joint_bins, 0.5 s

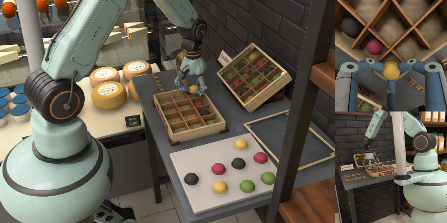R joints -26 33 103 -6 37 -75, 432 219 28, 0 -1 -100, -27 96 -1, 35, tips 0 -26 132, 21 13 132, -23 12 132. Torso joints 282. Base. Camera 106 -757 732, 17 77 -61, 96 -27 -7

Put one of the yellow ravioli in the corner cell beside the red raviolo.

129 128 130 128 125 128 67 128 123 130 136 133 131 120 132 131 128 128 128 128
